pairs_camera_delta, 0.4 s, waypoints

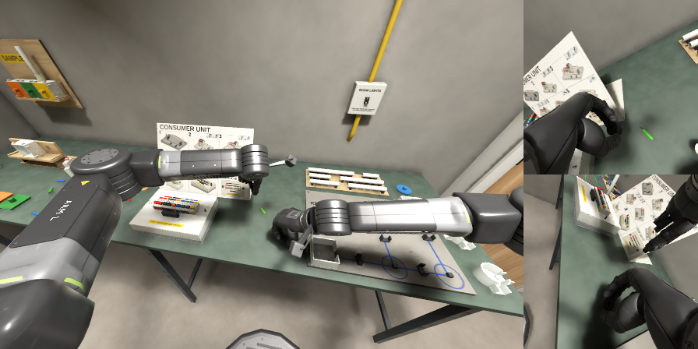R 71 201 555, 0 76 65, -70 -47 54, 18, tips 15 28 124, 24 62 126, 6 61 125, -10 40 60, -21 40 54. L -26 51 622, 0 76 65, 22 63 -74, 18, tips 15 -31 124, 24 -64 125, 6 -64 125, -10 -43 56, -22 -42 51. Base. Head 10 39. Camera 576, 0 -76 -65

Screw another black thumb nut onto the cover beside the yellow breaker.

R: position x=+61 y=-48 z=-72 rotation rx=-0.1 ry=-2.3 rz=-1.8 grip=-15 thumb thumb_x=+1 thumb_y=+12 thumb_z=-3 index index_x=-1 index_y=-7 index_z=-2 middle middle_x=-1 middle_y=-6 middle_z=-3 ring ring_x=+0 ring_y=+1 ring_z=-3 little little_x=+0 little_y=+1 little_z=-2 | L: position x=+0 y=+0 z=+0 grip=-15 thumb thumb_x=+0 thumb_y=-12 thumb_z=-4 index index_x=-1 index_y=+6 index_z=-1 middle middle_x=+0 middle_y=+5 middle_z=-2 ring ring_x=+0 ring_y=+1 ring_z=+0 little little_x=+1 little_y=+0 little_z=+0 | base forward=+0 left=+0 turn_left=+0.0 | head pan=-0.1 tilt=+0.0
